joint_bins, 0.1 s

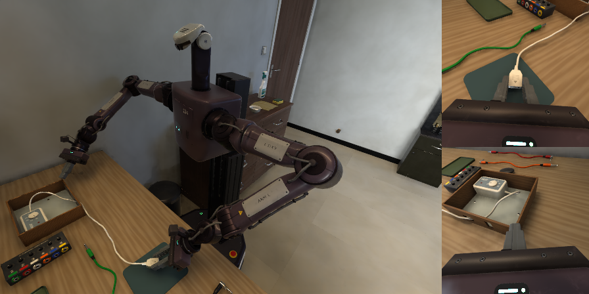R joints 89 74 -118 99 -8 9 -102, 593 -282 832, 64 51 -57, 62 -79 0, 0. L joints 44 103 -98 130 11 -5 -116, 389 295 797, 69 -37 -62, -47 -88 0, 25. Torso joints 647. Base. Camera 478 698 1462, -53 -68 -51, -81 59 6

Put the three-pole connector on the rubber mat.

128 128 128 128 128 128 128 1 127 123 127 125 131 127 126 0 128 128 128 128
